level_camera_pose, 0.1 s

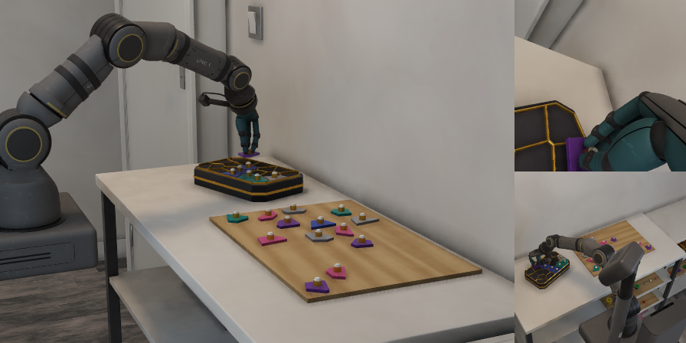R -26 435 1963, 0 100 0, 38 0 93, 5, tips 14 30 105, 18 47 106, 3 48 106. Base. Camera 513, 0 24 97, 100 1 0
R493609741500600500538500593005t500500500i500500500m500500500 B500500500

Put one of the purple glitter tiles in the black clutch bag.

R493610740500600500536500593000t500507498i499496499m500497499
